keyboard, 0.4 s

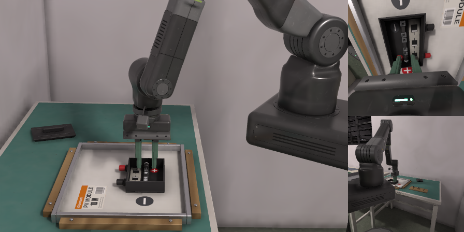R -51 534 1029, 0 100 0, -100 0 -3, 26. Camera 1299, 1 37 93, 100 -3 0

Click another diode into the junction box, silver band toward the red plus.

> d1 r22 w10 e4
